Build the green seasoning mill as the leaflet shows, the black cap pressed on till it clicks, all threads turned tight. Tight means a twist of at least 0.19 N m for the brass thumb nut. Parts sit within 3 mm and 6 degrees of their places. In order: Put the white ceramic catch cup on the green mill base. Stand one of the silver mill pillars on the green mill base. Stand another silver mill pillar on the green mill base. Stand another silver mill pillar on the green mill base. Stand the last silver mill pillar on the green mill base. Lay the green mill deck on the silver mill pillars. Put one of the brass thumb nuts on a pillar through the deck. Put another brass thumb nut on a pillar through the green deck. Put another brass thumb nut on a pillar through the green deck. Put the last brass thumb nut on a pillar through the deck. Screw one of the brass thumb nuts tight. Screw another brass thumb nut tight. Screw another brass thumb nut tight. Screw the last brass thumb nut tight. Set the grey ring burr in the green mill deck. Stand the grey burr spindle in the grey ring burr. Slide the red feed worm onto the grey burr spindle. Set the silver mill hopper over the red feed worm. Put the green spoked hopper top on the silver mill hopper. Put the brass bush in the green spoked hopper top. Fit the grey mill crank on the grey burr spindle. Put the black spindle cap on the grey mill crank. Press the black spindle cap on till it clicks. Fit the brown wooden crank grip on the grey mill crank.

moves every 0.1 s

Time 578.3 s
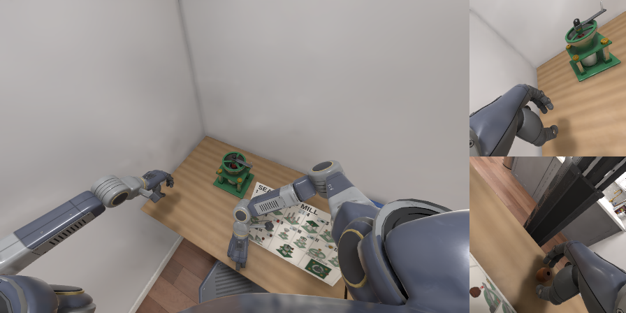C551 R509689271500600500486500401041t515519625i524575625m506575625r490540566l479539559e571596310 L430642322501600500474501404030t515476624i524431626m506430625r490460566l479461559e377576234

Ri500495500m500496500
Rt500505500i500495500m500496500
Rt500504500i500495500m500496500
Rt500505500i500495500m500496500
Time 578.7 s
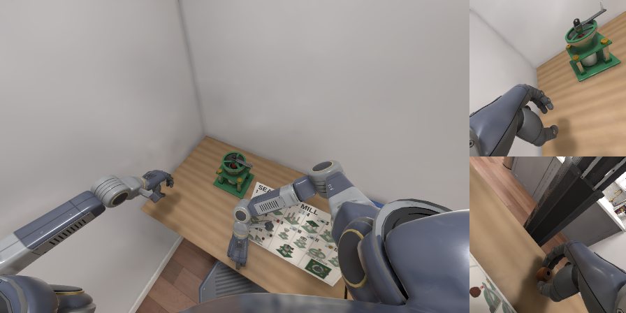C551 R509689271500600500485500401030t515525625i524569625m506570625r490540566l479539559e571596310 L430642322501600500474501404030t515476624i524431626m506430625r490460566l479461559e377576234

Rt500505500i500495500m500496500
Rt500500499i500499500m500496501
Rt500502499m500501500
R501500500t501508498i499497499m500499499r500500499
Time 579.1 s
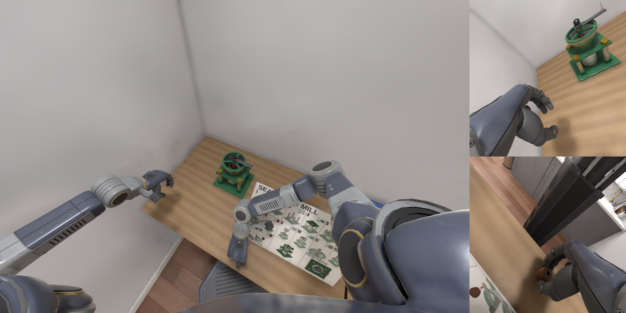C551 R509689271500600500485500401025t515526624i524566626m506567626r490540566l479539559e571596310 L430642322501600500474501404030t515476624i524431626m506430625r490460566l479461559e377576234

Rt501513497i499494498m500497498r500500497l500500497
hold
R501498499m500495499r500500497l501500497
R501494499r500500497l501501497
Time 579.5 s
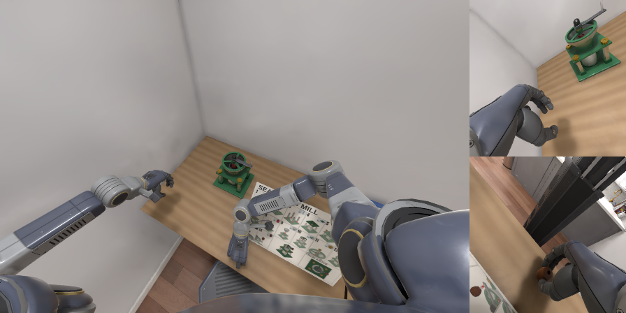C551 R509689272500600500485500401023t515529624i524566625m506567625r490540563l479539557e572596310 L430642322501600500474501404030t515476624i524431626m506430625r490460566l479461559e377576234

R501486501500502500500i499493499r500500497e505491505
R501477503500505500500m500495498r500500497l500500498e510486507
R502468507500509500500r500500497l500500498e518481506
R503460511499514500500l500500498e526477503
